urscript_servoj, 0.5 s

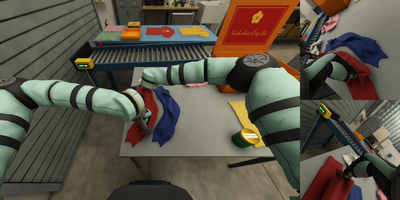R joints 112 30 -102 80 -144 59 -108, 660 30 57, 17 3 -99, 97 17 17, 0, tips 11 34 106, 19 41 105, 3 43 106. L joints 94 47 -76 126 93 -93 98, 410 27 55, -23 15 -96, -82 51 27, 0, tips 14 -32 105, 18 -43 106, 3 -40 105. Torso joints 148. Base. Head 0 36. Camera 214 1 472, 64 0 -77, 0 -100 0
servoj([1.9508, 0.5219, -1.7829, 1.3940, -2.5107, 1.0381, -1.8799]) # right
rq_move(255) # right
set_thumb([0.011, 0.034, 0.106]) # right
set_index([0.019, 0.041, 0.105]) # right
set_middle([0.003, 0.043, 0.106]) # right
servoj([1.6436, 0.8236, -1.3287, 2.2029, 1.6300, -1.6302, 1.7088]) # left
rq_move(255) # left
set_thumb([0.014, -0.032, 0.105]) # left
set_index([0.018, -0.043, 0.106]) # left
set_middle([0.003, -0.040, 0.105]) # left
set_torso([0.148])
set_base([0.000, 0.000, 0.0000])
set_head([0.0012, 0.6209])

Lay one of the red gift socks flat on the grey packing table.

servoj([1.9157, 0.4215, -1.7795, 1.2724, -2.4662, 1.0194, -1.9167]) # right
set_thumb([0.020, 0.080, 0.077]) # right
set_index([0.013, 0.013, 0.087]) # right
set_middle([0.005, 0.027, 0.096]) # right
servoj([1.5322, 0.9008, -1.3357, 2.2789, 1.4620, -1.5834, 1.6854]) # left
set_thumb([0.019, -0.074, 0.079]) # left
set_index([0.014, -0.014, 0.088]) # left
set_middle([0.004, -0.027, 0.097]) # left
